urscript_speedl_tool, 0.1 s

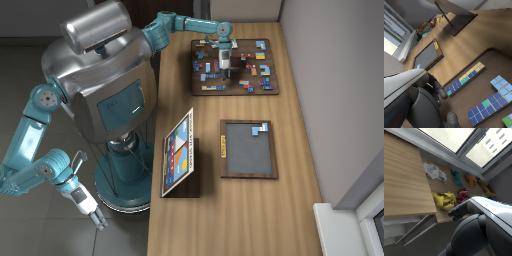R -332 1069 428, 0 100 0, 65 0 -76, 96, tips 15 -12 123, 21 106 124, 4 106 125. L 131 1255 1200, 1 100 0, -9 0 100, 17, tips 16 -24 106, 17 -70 107, 6 -44 74. Base. Camera 1299, -1 82 58, 100 2 0

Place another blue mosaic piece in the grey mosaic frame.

speedl(in_tool([0.000, 0.000, 0.000, 0.00, 0.00, 0.00]), a=5) # right
rq_move(0) # right
set_thumb([0.000, 0.000, 0.000]) # right
set_index([0.000, 0.000, 0.000]) # right
set_middle([0.000, 0.000, 0.000]) # right
speedl(in_tool([0.174, 0.203, 0.017, 0.03, 0.01, -0.07]), a=5) # left
rq_move(208) # left
set_thumb([0.000, 0.000, 0.000]) # left
set_index([0.000, 0.000, 0.000]) # left
set_middle([0.000, 0.000, 0.000]) # left
set_base([0.000, 0.000, 0.00])
